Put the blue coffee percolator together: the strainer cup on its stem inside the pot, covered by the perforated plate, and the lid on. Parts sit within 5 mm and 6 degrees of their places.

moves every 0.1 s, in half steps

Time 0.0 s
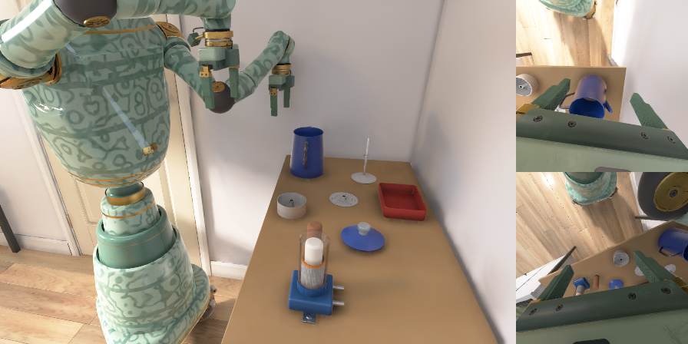C526 R475548448499600500540500591110e434490388 L517576530501600500541500591110e468553485

hold
B501500497
B503498490
R500500500 B507496481
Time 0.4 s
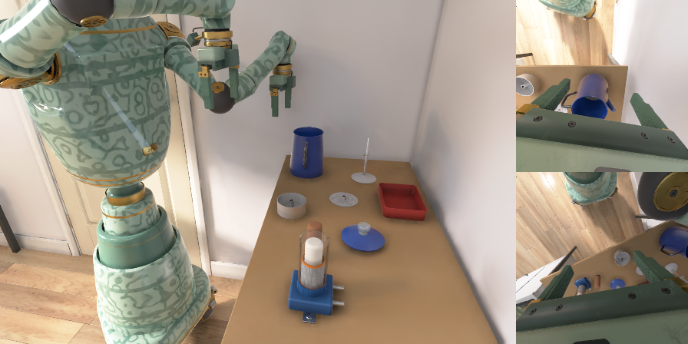C526 R475548446499600500542500591110e433490387 L518577527501600500543500590110e468553483

B511494471
L499498498 B514493461
B516491453
R497498499 B519489446
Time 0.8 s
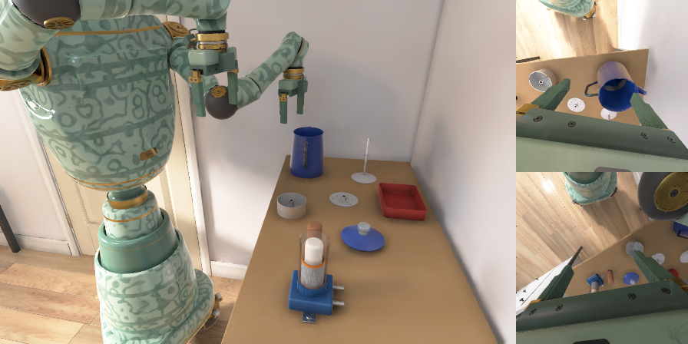C526 R473548429499600500553500585110e426490377 L526577504501600500553500585110e471553469

B521488441
B523487436
B524486432
B524486430
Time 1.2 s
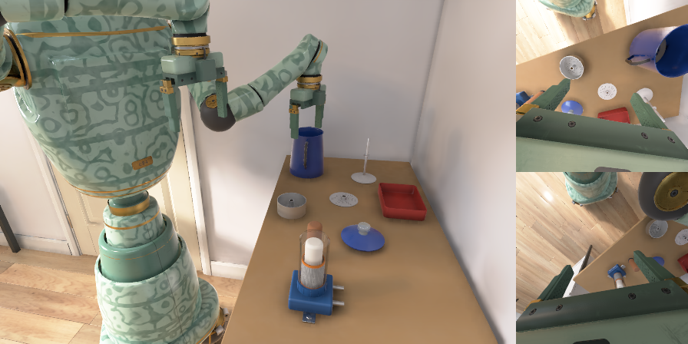C526 R467548402499600501568500573110e411490361 L533577466501600500569500573110e473553443

B524486429
B524486430
B523487434
B522488438
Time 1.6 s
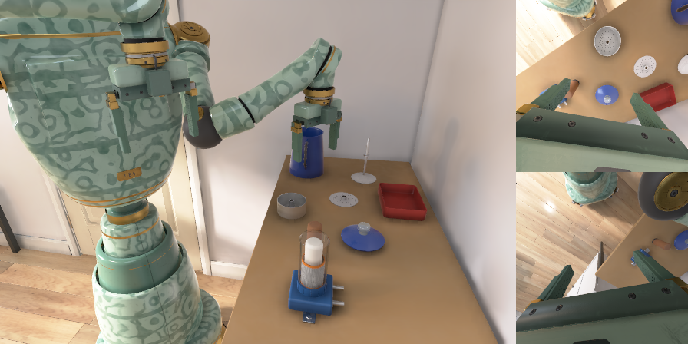C526 R455548377500600501581500558110e391490348 L533576426501600500582500557110e468553415

B521488442
B519489449
B516491456
B512494465
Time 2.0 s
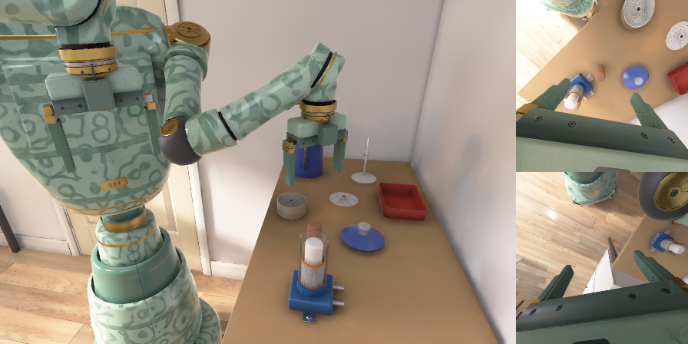C526 R443548360500600501589500546110e375490340 L527576397501600500589499545110e461553395

B508496475
B505497485
hold
hold
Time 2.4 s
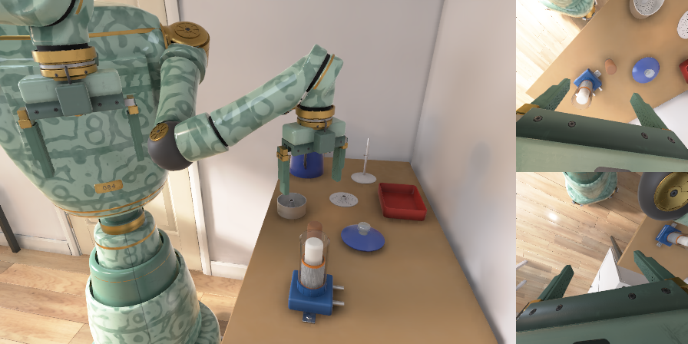C526 R439548356500600501591500542110e369490338 L525576390501600500591500542110e458553389

hold
hold
hold
L502500504500500500460
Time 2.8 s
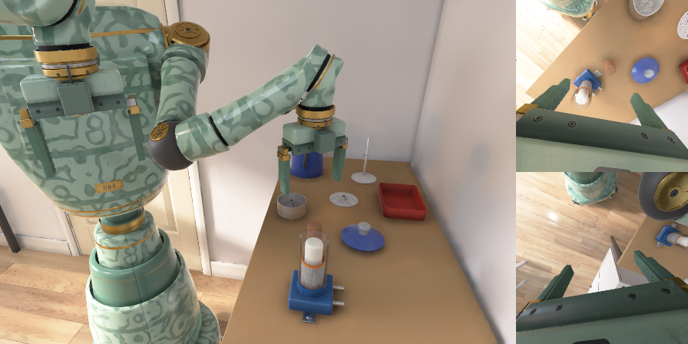C526 R439548356500600501591500542110e369490338 L525576390501600500591500542110e458553389

L511500521500500500460
L522502543500500500460e520490496
L536504565500500500472e534482494
L547506580e551482498
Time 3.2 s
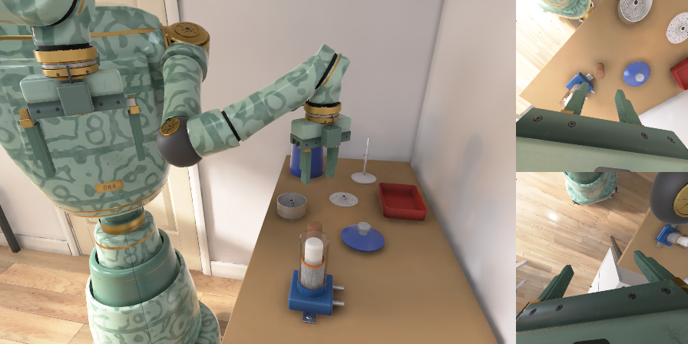C526 R439548356500600501591500542110e369490338 L531577401500600499591500542050e463551388

L553506591e564480502
L554506592
L552506593
L552506593e578484520
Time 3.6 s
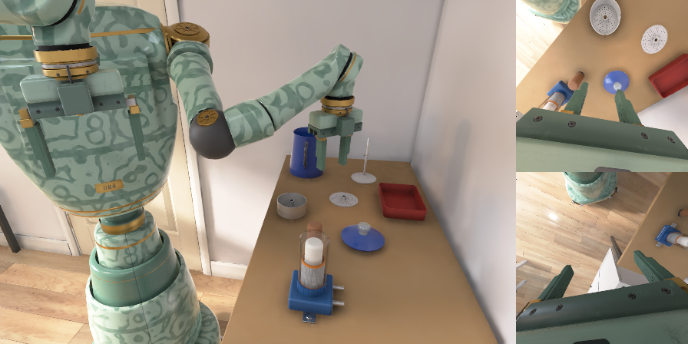C526 R439548356500600501591500542110e369490338 L542579420500600499591500542050e477548390

L554504592e579480523
L554504592
L553506595
L552506593
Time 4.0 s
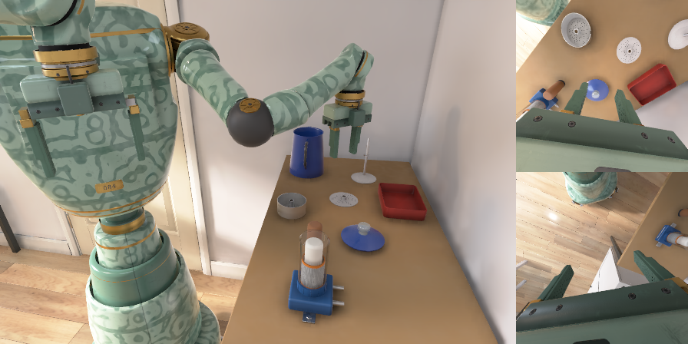C526 R439548356500600501591500542110e369490338 L553580440500600499591500542050e495545397

L554506592
L554506592502500499500
L554506592
L554506592
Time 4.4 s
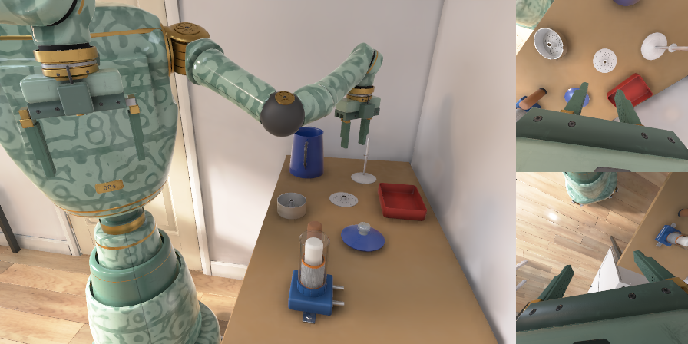C526 R439548356500600501591500542110e369490338 L565582459500600500591500542050e510545410

L553506591
L554506592
L554506592
L554506592
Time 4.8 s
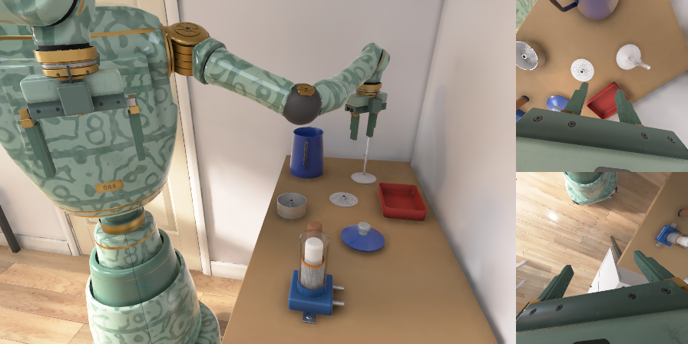C526 R439548356500600501591500542110e369490338 L576583479500600500591501542050e522545429

L553504591
L549504586
L539504568
L529502549
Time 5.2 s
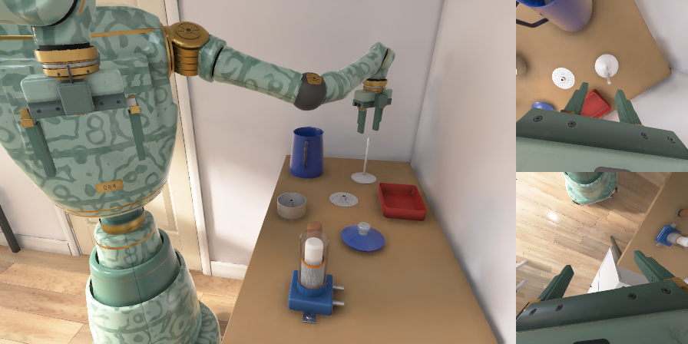C526 R439548357500600501591500542110e369490338 L585585495499600500591501542050e528543450

L514500524
hold
hold
L500500500
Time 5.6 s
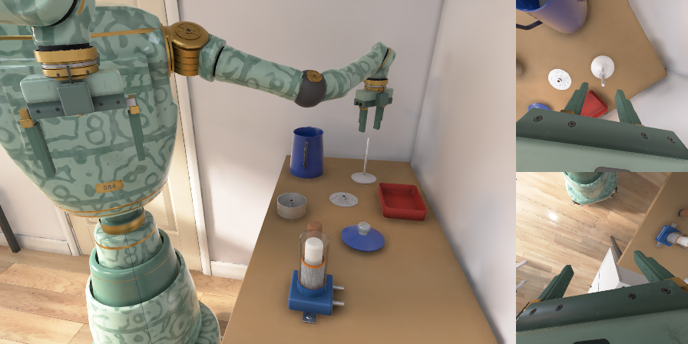C526 R439548356500600501591500542110e369490338 L586585497500600500591500542050e529542453

L500502500
L502520499
L506538498
L506546498
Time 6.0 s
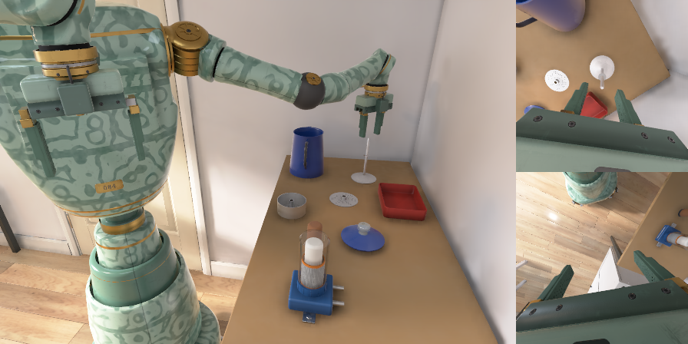C526 R439548356500600501591500542110e369490338 L587590496500600500591500542050e528543454

L503546501
L498540501
L498530501
L498514501
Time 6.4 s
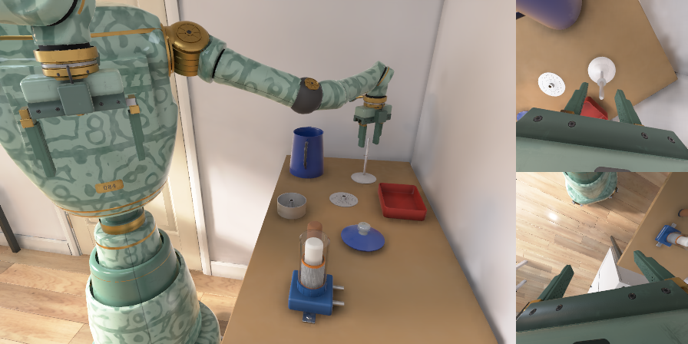C526 R439548356500600501591500542110e369490338 L587598496500600500591500542050e527546455

hold
hold
L500500500
L500500500
L500498500500500500460
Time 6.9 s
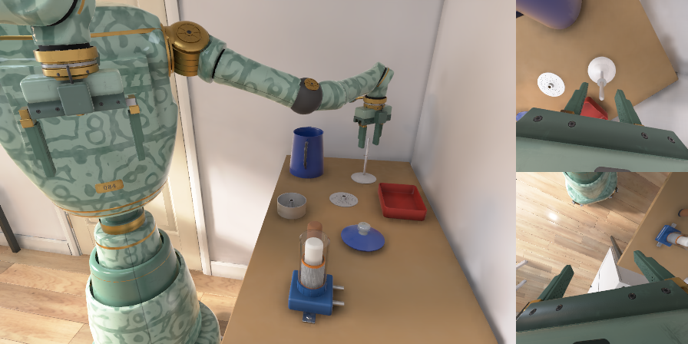C526 R439548356500600501591500542110e369490338 L587598496500600500591500542050e527547455

L498498501500500500460
L498498501500500500460
L500500500500500500483
hold
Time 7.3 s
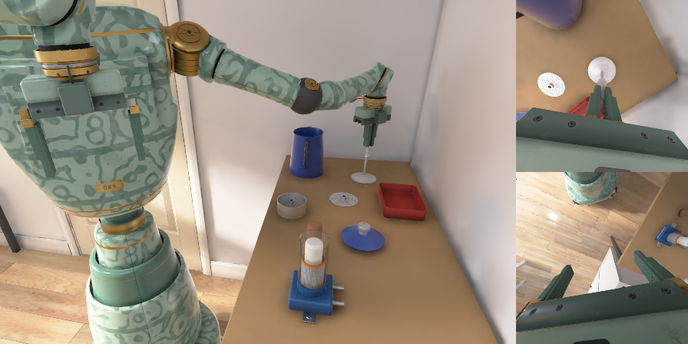C526 R439548356500600501591500542110e369490338 L587598496500600500591500542007e527547455

hold
L498486501
L498464501
L491436504
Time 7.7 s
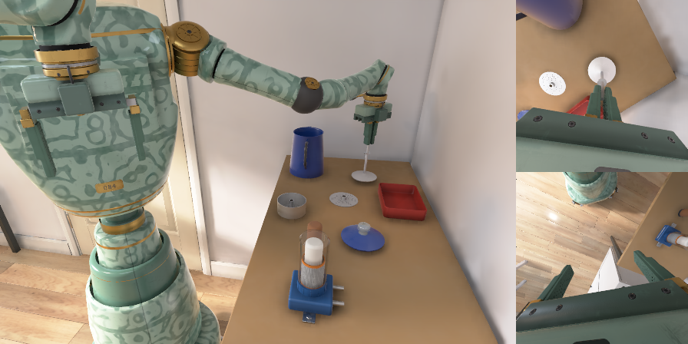C526 R439548356500600501591500542110e369490338 L587595496500600500591500542007e528546455

L478414509
L466402512
L458400513
L452402516
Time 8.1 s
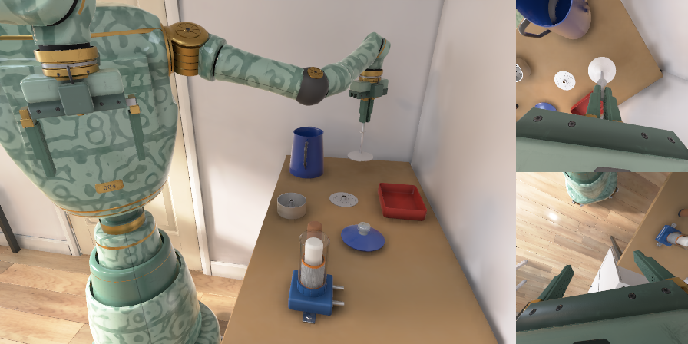C526 R439548356500600501591500542110e369490338 L581576499501600500591499542007e530538449

L449404519
L442410522
L433418526
L419438529
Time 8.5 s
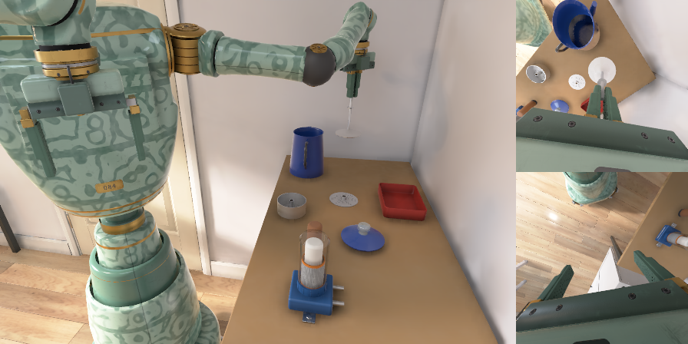C526 R439548356500600501591500542110e369490338 L569557503501600500591499542007e532525444

L408464534
L401488537
L401506537
L412514533
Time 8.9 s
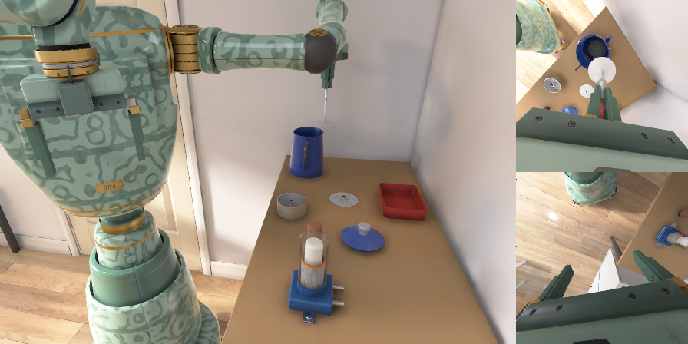C526 R439548356500600501591500542110e369490338 L550553511501600500591499542007e532519442

L430514525
L457510516
hold
L494500502
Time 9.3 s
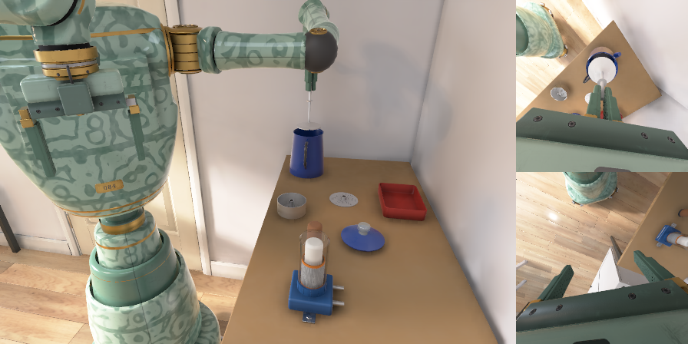C526 R439548356500600501591500542110e369490338 L540555514501600500591499542007e532518443

hold
hold
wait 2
L501498502
hold
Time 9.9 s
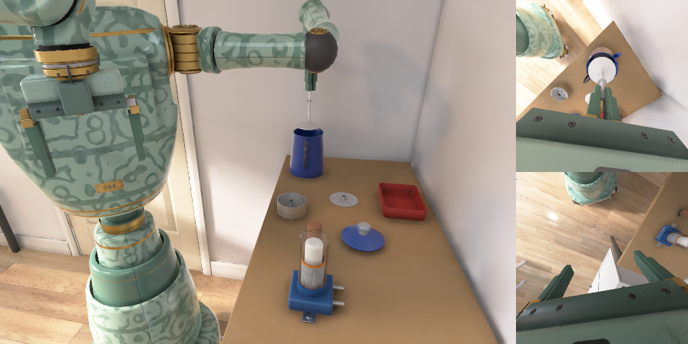C526 R439548356500600501591500542110e369490338 L540555514500600500591499542007e532518444

L499498503
hold
hold
L499516498e499516498
L499536498e498532501
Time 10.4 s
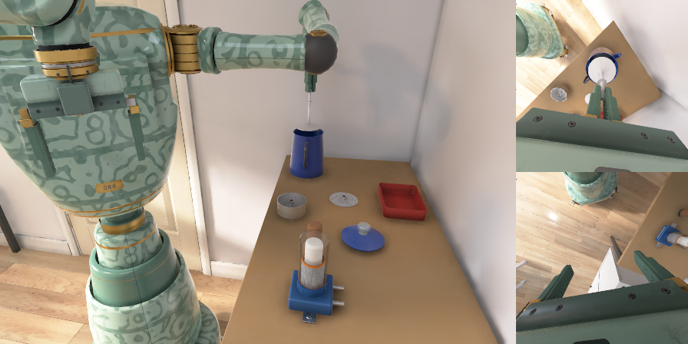C526 R439548356500600501591500542110e369490338 L540558514500600500591499542007e532519444

L500548500
L498554501501500502500
L498570501
L497584499
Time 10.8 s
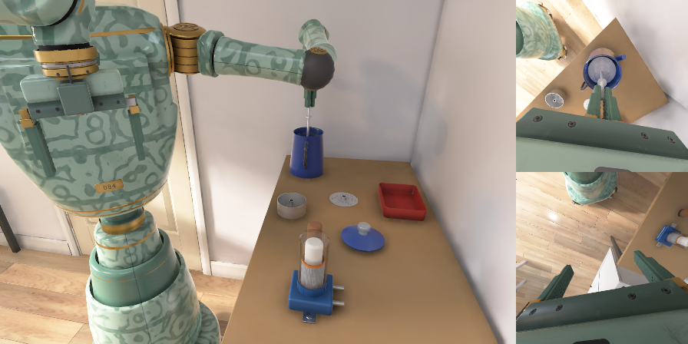C526 R439548356500600501591500542110e369490338 L540571514500600500591500542007e531528443

L498592501
L498592501
L496578502
L496556502
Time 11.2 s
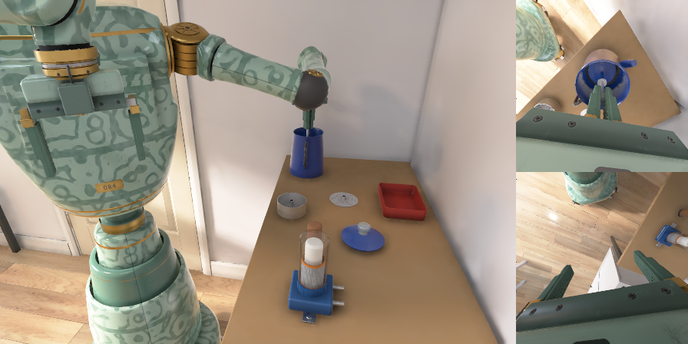C526 R439548356500600501591500542110e369490338 L540589514500600500591500542007e528540442

L498542501
L500532500
L500526500
L500524500
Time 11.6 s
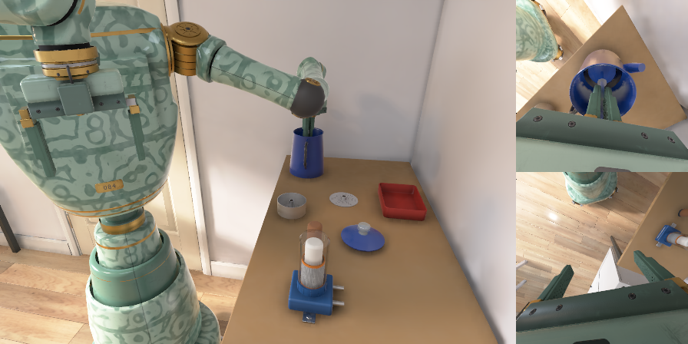C526 R439548356500600501591500542110e369490338 L540596514500600500591500542007e526545442

L498514501
hold
hold
hold
L498506501498500501529
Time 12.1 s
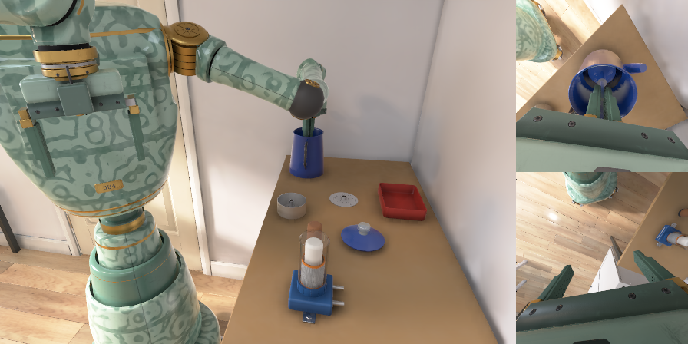C526 R439548356500600501591500542110e369490338 L540597514500600501591499542007e526546442

hold
hold
hold
L500484500
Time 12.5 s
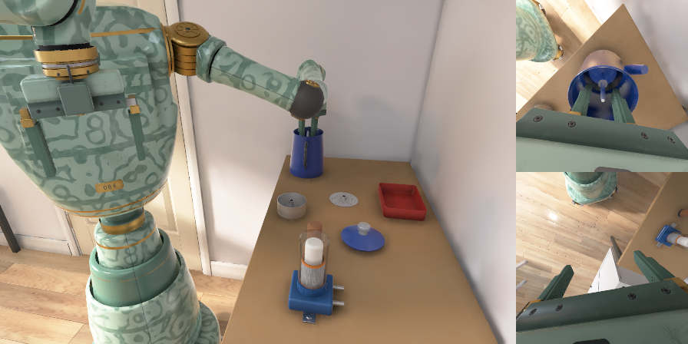C526 R439548356500600501591500542110e369490338 L540597514500600500591500542036e526546443

L500462500
L500446494
L496440486
L489446463
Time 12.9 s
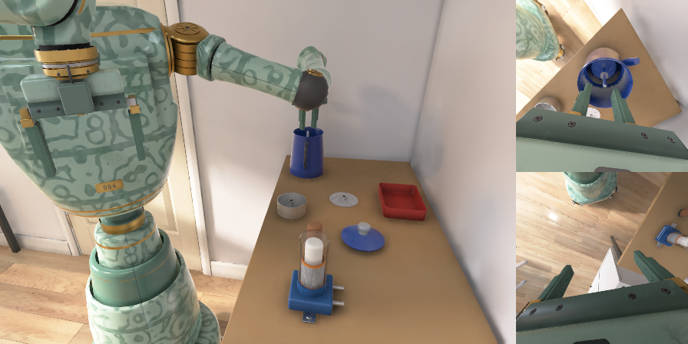C526 R439548356500600501591500542110e369489338 L539586512500600500591500542036e528540441

L480462430
L471482406
L467502395
L467522395e439528402
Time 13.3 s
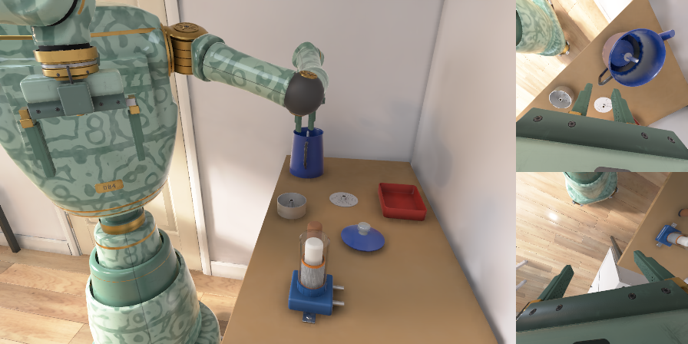C526 R439548356500600501591500542110e369490338 L534584492501600501591499542036e522538424

L466536399
L467548405
L468558407
L469562411
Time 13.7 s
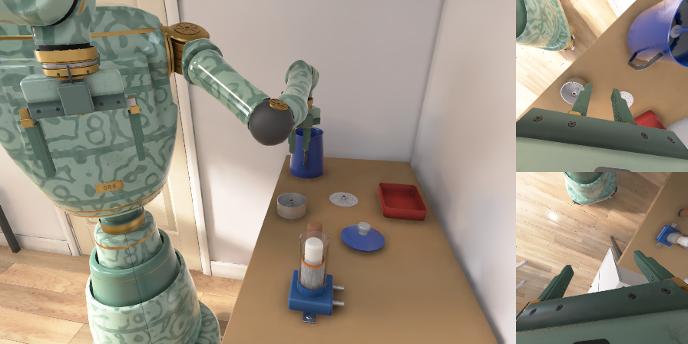C526 R439548356500600501591500542110e369490338 L527594472500600500591500542036e504548406

L471564415
L472562416500500500500
L472562418
L475554426
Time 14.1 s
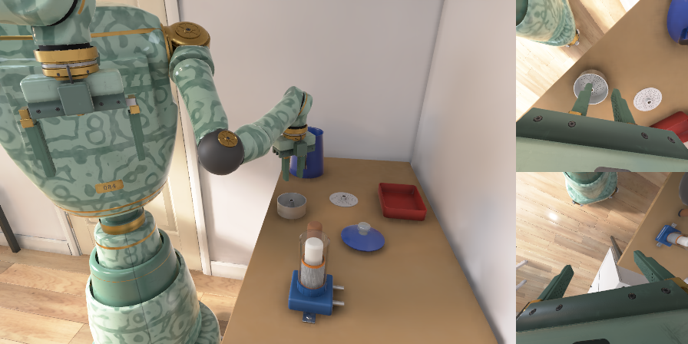C526 R439548356500600501591500542110e369490338 L521608454500600501591500542036e479560397

L481540443
L487526464
hold
hold
